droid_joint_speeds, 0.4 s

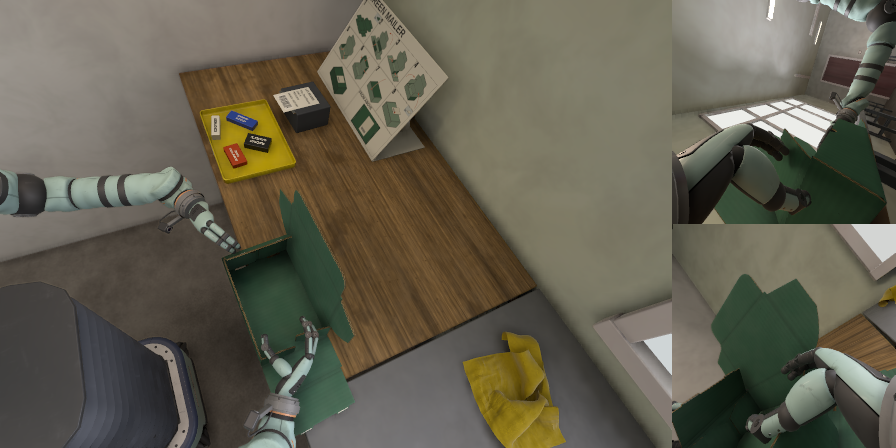R joints 18 14 -5 81 126 -54 1, 515 -94 850, -1 100 -2, 99 2 16, 66, tips 22 1 103, 18 79 105, 4 80 105. L joints 13 28 -12 99 133 -53 -89, 471 113 868, 53 -69 -50, -2 58 -82, 50, tips 13 -8 104, 18 -69 105, 4 -71 105. Torso joints 229. Base. Camera 446 -250 1557, 32 42 -85, 90 -41 14

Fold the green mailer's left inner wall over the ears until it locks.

[0.00, 0.00, 0.00, 0.00, 0.00, 0.00, 0.00, 0.13, 0.001, -0.003, -0.001, 0.000, 0.000, 0.000, 0.000, -0.001, 0.003, 0.32, 0.47, -0.57, 0.34, -1.20, 0.57, 0.87, 0.37, 0.000, 0.000, 0.000, 0.000, 0.000, 0.000, 0.000, 0.000, 0.000, 0.000, 0.000, 0.000, 0.000]
